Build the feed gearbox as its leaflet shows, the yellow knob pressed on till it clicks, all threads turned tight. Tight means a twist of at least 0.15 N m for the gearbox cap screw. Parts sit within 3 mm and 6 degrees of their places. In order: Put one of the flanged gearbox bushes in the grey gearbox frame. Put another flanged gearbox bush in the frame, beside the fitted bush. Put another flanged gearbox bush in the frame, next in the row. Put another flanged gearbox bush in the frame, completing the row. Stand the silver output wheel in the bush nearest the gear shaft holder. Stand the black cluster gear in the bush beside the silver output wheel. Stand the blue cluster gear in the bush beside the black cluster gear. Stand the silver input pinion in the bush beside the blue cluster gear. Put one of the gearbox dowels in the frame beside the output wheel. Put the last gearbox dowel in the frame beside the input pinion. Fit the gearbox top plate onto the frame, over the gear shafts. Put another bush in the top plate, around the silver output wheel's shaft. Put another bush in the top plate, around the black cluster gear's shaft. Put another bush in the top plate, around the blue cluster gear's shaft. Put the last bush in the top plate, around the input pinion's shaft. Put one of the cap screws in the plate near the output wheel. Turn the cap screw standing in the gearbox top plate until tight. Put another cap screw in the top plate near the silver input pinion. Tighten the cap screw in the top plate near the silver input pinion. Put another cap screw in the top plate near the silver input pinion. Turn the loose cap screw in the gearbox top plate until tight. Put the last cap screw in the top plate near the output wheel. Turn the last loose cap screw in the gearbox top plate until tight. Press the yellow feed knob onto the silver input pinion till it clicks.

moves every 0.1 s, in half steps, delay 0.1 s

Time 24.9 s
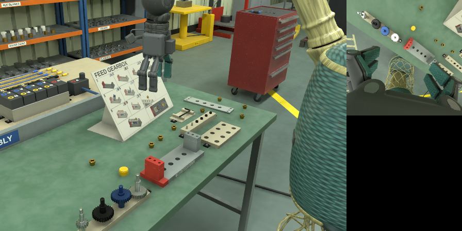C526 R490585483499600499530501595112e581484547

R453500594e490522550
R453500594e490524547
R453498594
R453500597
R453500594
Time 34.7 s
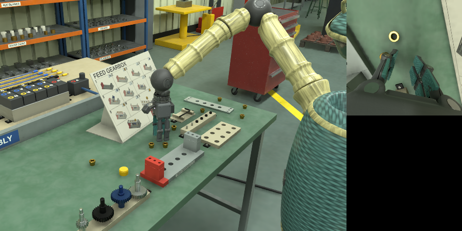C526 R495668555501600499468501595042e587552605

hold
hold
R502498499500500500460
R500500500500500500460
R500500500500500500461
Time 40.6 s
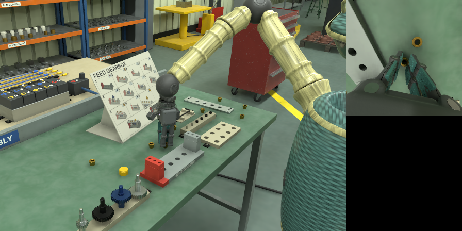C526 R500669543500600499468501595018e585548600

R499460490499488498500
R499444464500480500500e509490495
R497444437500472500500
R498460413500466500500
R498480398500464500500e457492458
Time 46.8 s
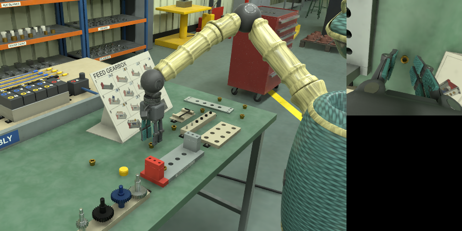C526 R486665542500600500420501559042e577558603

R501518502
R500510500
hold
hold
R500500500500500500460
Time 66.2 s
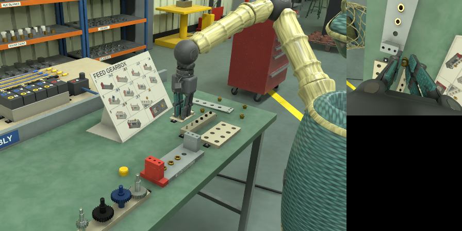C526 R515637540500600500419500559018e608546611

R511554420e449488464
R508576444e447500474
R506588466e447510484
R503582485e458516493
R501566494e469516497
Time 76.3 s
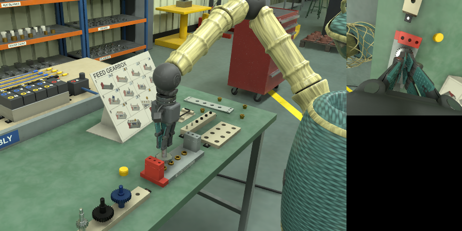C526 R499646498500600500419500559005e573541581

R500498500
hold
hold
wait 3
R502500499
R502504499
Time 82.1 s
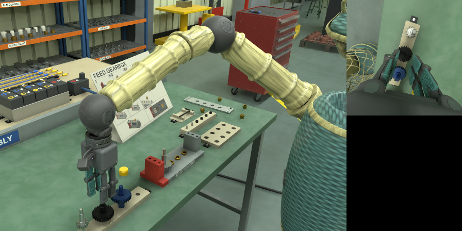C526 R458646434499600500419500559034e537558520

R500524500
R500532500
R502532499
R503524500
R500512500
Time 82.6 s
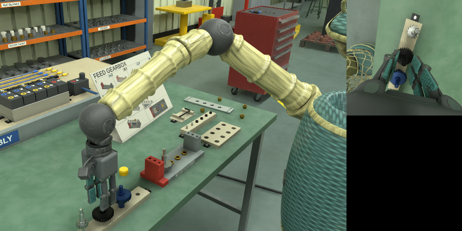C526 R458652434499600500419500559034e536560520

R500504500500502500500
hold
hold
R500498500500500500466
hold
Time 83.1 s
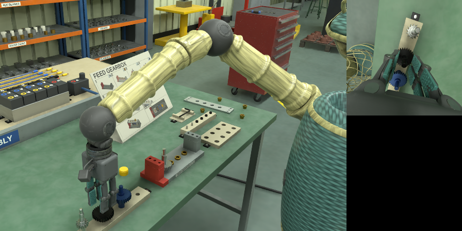C526 R458653434499600500420500560034e536560519

R500500500
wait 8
R500502500
hold
hold
R500484500
R501462502e508490506
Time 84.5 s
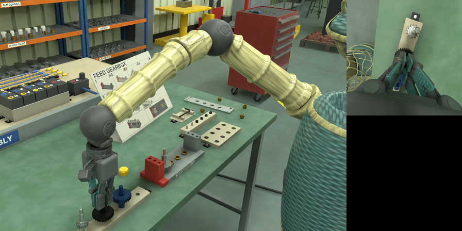C526 R458653434500600500420500560005e536560520

R503430503e513480510
R504406505
R508394509
R513396518
R521404535e533460533
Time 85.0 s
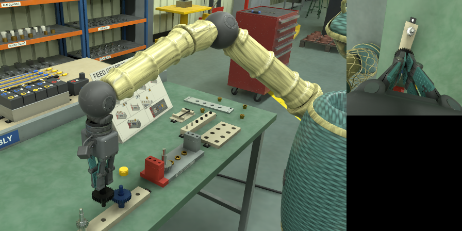C526 R459635435499600500420500560005e540554521

R531418547
R544444565
R553468579
R556486586e545472588
R558494587e544480591
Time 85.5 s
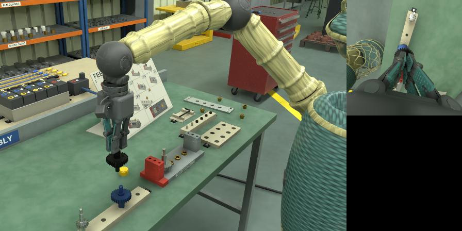C526 R469617450499600499420499560005e552542536

R558498587
R559498586
R559498586e554486583
R556498586e554492583
R558498587e557494580
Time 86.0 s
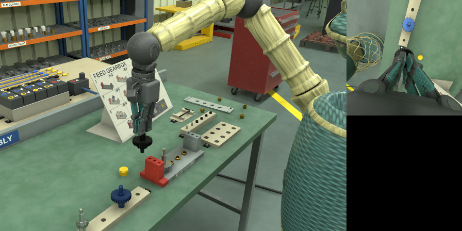C526 R484616474499600499420500560005e566536560

R559498586e563496578
R558504585e561500576
R554516583e556506573
R546542571e543514563
R537568557e524522550
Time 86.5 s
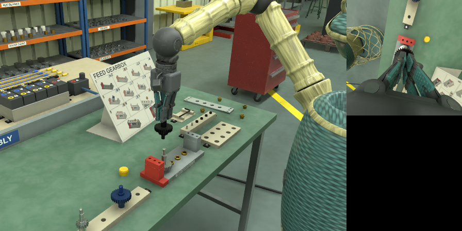C526 R499618497499600499420500560005e582536582

R525586536e503524534
R515592521e485524520
R508582509e478522508
R504562505
R503538500
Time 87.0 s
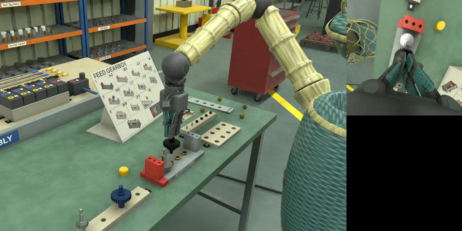C526 R505642507500600500420500560005e581543591

R500518500
hold
R502498499
hold
hold
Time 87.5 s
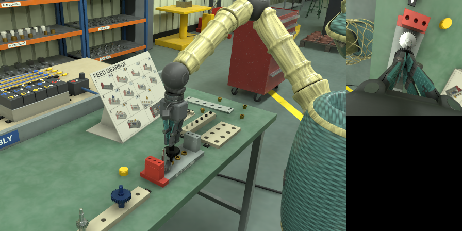C526 R505646507500600500420500560005e580544590

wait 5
R499500498
R499502496
R499506496
R499506498
R500506500
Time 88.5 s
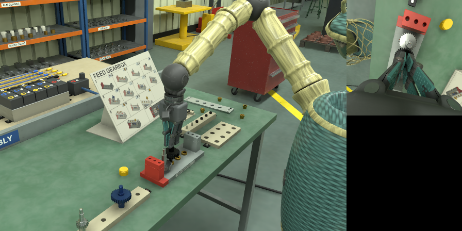C526 R505648507500600500420500560005e579544590

R500506500
R502506499
R502506499
R500506500
R500506500
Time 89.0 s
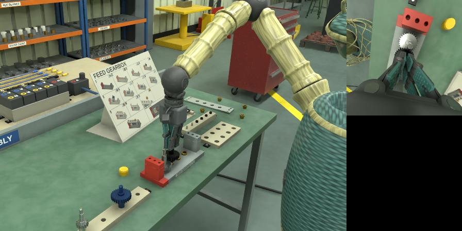C526 R505650507500600500420500560005e578544589

hold
R500500500
R500500500
hold
R500500500
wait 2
R500498500
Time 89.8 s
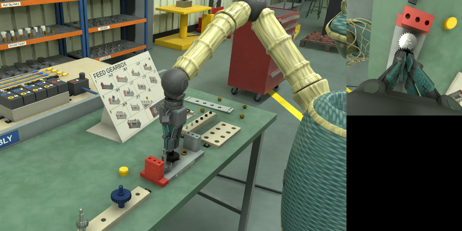C526 R505651507500600499420500560005e577545589

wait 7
R500500500500500500516
hold
R500502497
hold
hold
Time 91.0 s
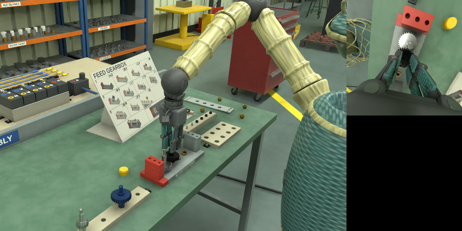C526 R505652507500600499420500560022e577545589

hold
R500480500
R497462497
R492454484
R479458465500500500512e487490475
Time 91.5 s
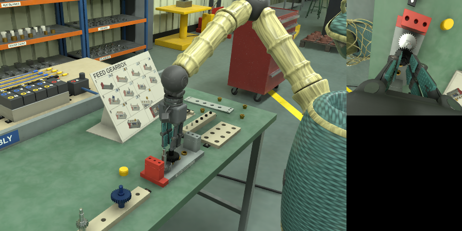C526 R505646506499600499420500560022e579542588

R460470440e463494453
R448484419e442496431
R441494408e433500420
R441498408e433506420
R441500408e438510419
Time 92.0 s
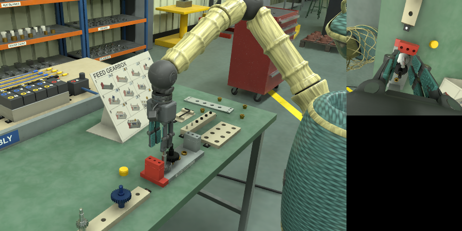C526 R494641489500600500420500560034e568541574

R441502408e439514418
R441502408e442516415
R441500408e445520416
R443502410e448524416
R445508416e452528420
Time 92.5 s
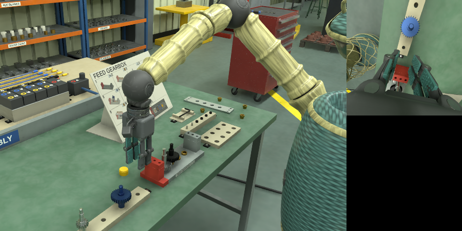C526 R477640462500600500420500560034e550547547

R458516434e461526438
R473520458
R487520482
R496516495
R500508500500500500500
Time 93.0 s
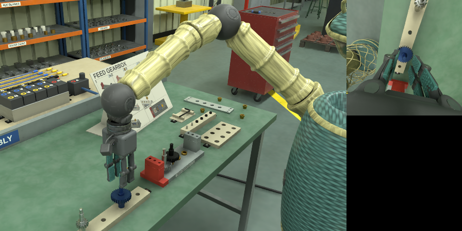C526 R469645449500600500420500560034e543552536

hold
hold
hold
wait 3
R500512500
R500526500
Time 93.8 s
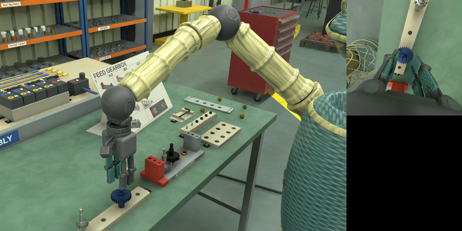C526 R469646449500600500420500560034e543552536

R500534500
R500532500
R501522502
R500512500
hold
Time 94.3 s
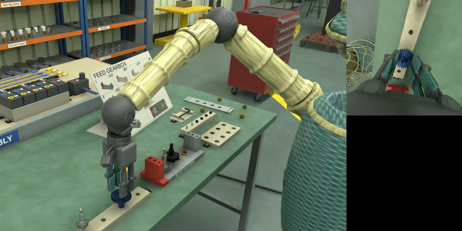C526 R469653449500600500420500560034e541554535

hold
R502500499500498500466
hold
R500500500500500500500
hold
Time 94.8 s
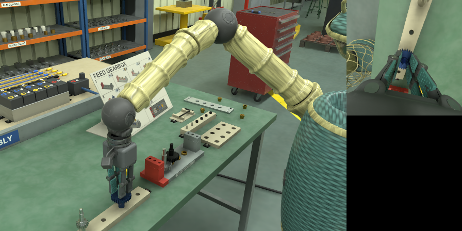C526 R469654449500600500419500559011e541554535

hold
hold
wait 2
R500482500e502498506
R500460500e509492508
R501432502e519478507
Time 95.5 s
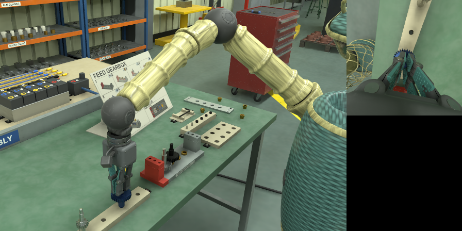C526 R469650449500600500419500559005e542554536

R505408506e526468509
R510396512e533462514
R515398521e538462520
R525410536e542462535
R535424554e548464551
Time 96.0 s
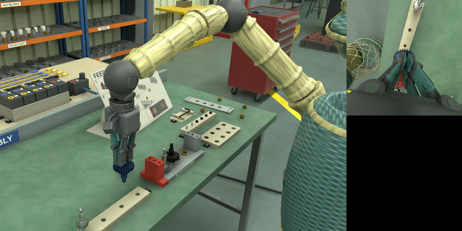C526 R472625454500600500419500559005e551544542

R546450571e551470567
R552474581e554476577
R556492586e555482582
R558498587e556486583
R559498589e560490581
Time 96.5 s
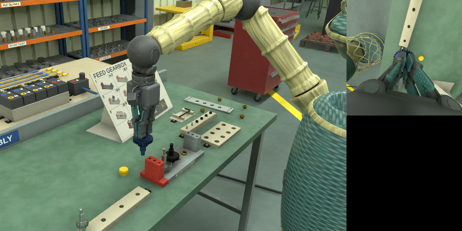C526 R484619473499600499419500559005e563538558

R560498588e561494579
R559498586e563498578
R558498587e564500577
R558504587e566506575
R556510586e564512574
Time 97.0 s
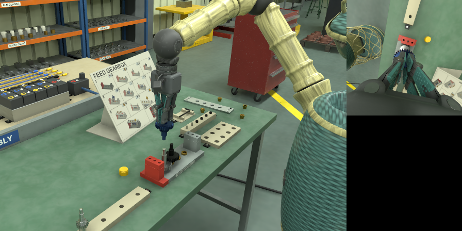C526 R500619497500600499419500559005e579537581

R551532577e554520567
R543558563e536524556
R529582544e512526539
R517590527e493526526
R510582512e483522514
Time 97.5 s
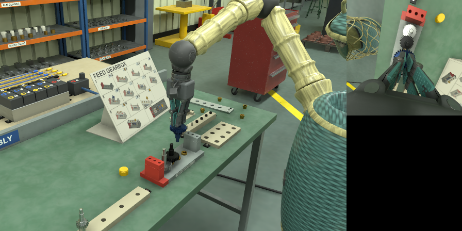C526 R510633514500600499419500559005e591542598

R505564503e481516505
R503538500e486510502
R500518500
hold
R500498497
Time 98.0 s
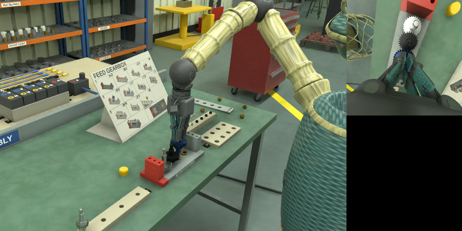C526 R511647516500600500419500559005e587547600

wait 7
R502496499
hold
hold
hold
R500498500
R500502497
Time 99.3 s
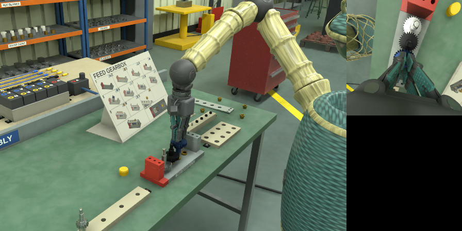C526 R511646516500600500419500559005e587546599

R500506497
R500506497
R500506500
R500506500
R500506500
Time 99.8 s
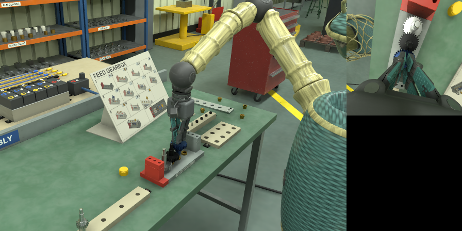C526 R511649515500600499419500559005e586547599

R500506500
R502506499
R502506499
R500504500
R500502500
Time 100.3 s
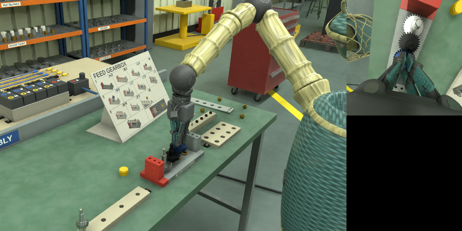C526 R511651515500600500419500559005e585547599

hold
R500500497
R500500497
hold
hold
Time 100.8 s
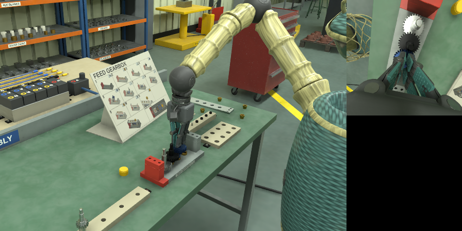C526 R511652515500600500419500559005e584547599

R500500500500500500516
hold
hold
hold
hold
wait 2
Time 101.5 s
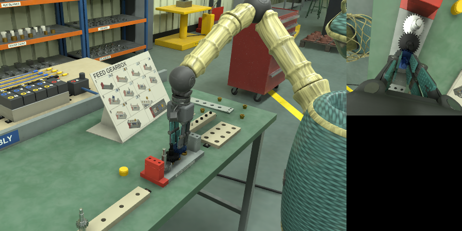C526 R511652515500600500419500559022e584547599

hold
R500480500
R500458497e515492503
R492442484e509488492
R479438468500500500512e495482475
R460450442e467480452
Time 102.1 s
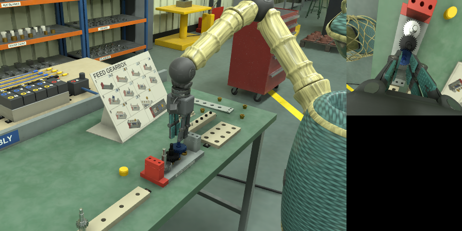C526 R510643513500600499419500559022e586546598

R447472421e441482432
R440490412e430490423
R438498411e429498421
R438500411e430504420
R438500411e433506420
